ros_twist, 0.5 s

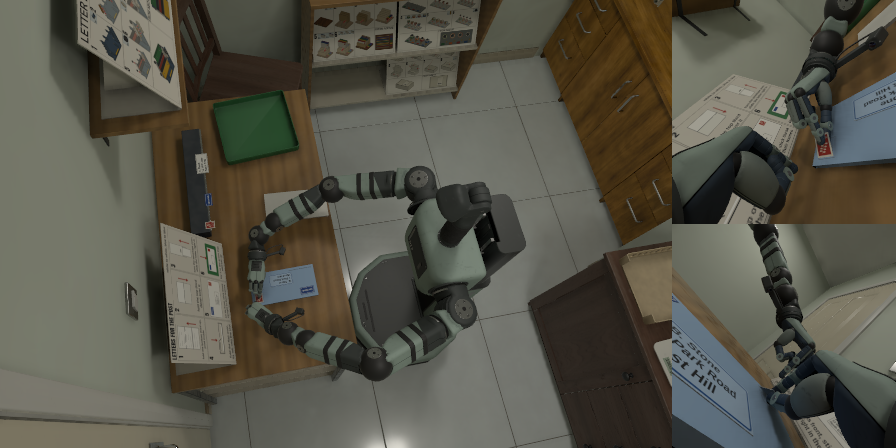R 642 -1 844, 16 70 -70, 14 68 72, 0, tips 14 33 104, 14 42 105, 5 37 56, -8 35 50. L 660 55 865, 24 -24 -94, -65 68 -34, 0, tips 18 -37 68, 15 -40 105, 5 -37 63, -8 -34 55. Base. Camera 587 453 2589, -13 -35 -93, -98 19 7

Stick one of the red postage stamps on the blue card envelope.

right_twist: {linear: {x: -0.001, y: 0.000, z: 0.001}, angular: {x: 0.00, y: 0.00, z: 0.00}}
right_gripper: {position: 0.000}
right_thumb: {thumb_x: -0.003, thumb_y: -0.002, thumb_z: 0.001}
right_index: {index_x: 0.000, index_y: 0.000, index_z: 0.000}
right_middle: {middle_x: 0.000, middle_y: 0.000, middle_z: 0.000}
right_ring: {ring_x: 0.000, ring_y: 0.000, ring_z: 0.000}
left_twist: {linear: {x: -0.010, y: -0.022, z: -0.011}, angular: {x: 0.00, y: 0.00, z: 0.00}}
left_gripper: {position: 0.000}
left_thumb: {thumb_x: 0.000, thumb_y: 0.000, thumb_z: 0.000}
left_index: {index_x: 0.000, index_y: 0.000, index_z: 0.000}
left_middle: {middle_x: 0.000, middle_y: 0.000, middle_z: 0.000}
left_ring: {ring_x: 0.000, ring_y: 0.000, ring_z: 0.000}
cmd_vel: {linear: {x: 0.000, y: 0.000}, angular: {z: 0.000}}
